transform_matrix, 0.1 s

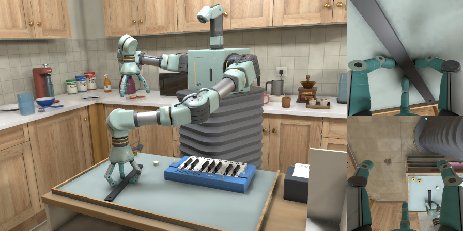R 375 -254 276, 0 0 -100, 0 100 0, 142, tips 0 -82 147, 71 41 147, -71 41 147. L 626 154 9, 0 0 -100, -67 74 0, 47, tips 0 32 133, 27 -16 132, -27 -16 132. Base. Camera 1024 1130 505, -53 -82 -23, -83 55 -4
right matrix: -1.000 0.000 -0.003 0.375 0.000 1.000 0.003 -0.254 0.003 0.003 -1.000 0.276; gripper: 0.142; thumb: 0.000 -0.082 0.147; index: 0.071 0.041 0.147; middle: -0.071 0.041 0.147
left matrix: -0.742 -0.671 0.000 0.626 -0.671 0.742 -0.004 0.154 0.003 -0.003 -1.000 0.009; gripper: 0.047; thumb: 0.000 0.032 0.133; index: 0.027 -0.016 0.132; middle: -0.027 -0.016 0.132
base: 0.000 0.000 0.000

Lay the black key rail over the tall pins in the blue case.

right matrix: -1.000 0.000 -0.003 0.374 0.000 1.000 0.002 -0.254 0.003 0.002 -1.000 0.276
left matrix: -0.743 -0.670 0.001 0.626 -0.670 0.743 -0.004 0.153 0.003 -0.004 -1.000 0.005; thumb: 0.000 0.031 0.133; index: 0.027 -0.015 0.132
